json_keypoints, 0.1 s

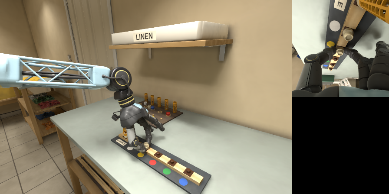R 598 -46 40, 21 -27 -94, 86 50 5, 19, tips 0 -23 176, 30 111 168, 0 19 178, -30 110 168. Camera 357 -481 416, 48 81 -33, 85 -52 -5
{"arm": {"points": [573.0, -13.5, 152.3, 581.3, -56.0, 38.7, 614.8, -36.4, 40.5], "thumb": [0.0, -23.1, 175.9], "index": [30.3, 111.2, 167.8], "middle": [0.0, 19.0, 178.3], "ring": [-30.3, 109.9, 168.0]}}

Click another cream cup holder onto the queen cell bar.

{"arm": {"points": [573.0, -13.6, 154.0, 587.9, -52.3, 40.8, 608.3, -40.3, 41.9], "thumb": [0.0, -16.6, 173.8], "index": [30.3, 106.6, 170.4], "middle": [0.0, 8.0, 174.9], "ring": [-30.3, 101.8, 173.1]}}
